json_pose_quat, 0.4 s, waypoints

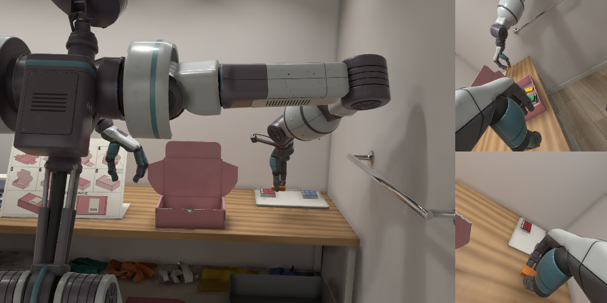R 582 -550 925, 0 -1 -100, 98 -19 0, 17, tips 22 39 153, 29 77 154, 6 76 154. L 431 -30 975, 0 1 -100, -11 99 1, 47, tips 21 -24 153, 30 -92 154, 6 -92 154. Base. Camera -1030 -377 1329, 98 1 -17, 1 -100 3
{"right": {"position": [0.582, -0.550, 0.925], "rotation": [0.004, 0.770, 0.638, -0.004], "gripper": 0.017, "thumb": [0.022, 0.039, 0.153], "index": [0.029, 0.077, 0.154], "middle": [0.006, 0.076, 0.154]}, "left": {"position": [0.431, -0.030, 0.975], "rotation": [0.001, -0.054, 0.999, 0.004], "gripper": 0.047, "thumb": [0.021, -0.024, 0.153], "index": [0.030, -0.092, 0.154], "middle": [0.006, -0.092, 0.154]}, "base": [0.000, 0.000, 0.000]}

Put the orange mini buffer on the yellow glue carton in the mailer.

{"right": {"position": [0.531, -0.519, 0.925], "rotation": [-0.002, 0.661, 0.751, -0.002], "gripper": 0.002, "thumb": [0.022, 0.048, 0.150], "index": [0.029, 0.069, 0.152], "middle": [0.006, 0.073, 0.153]}}
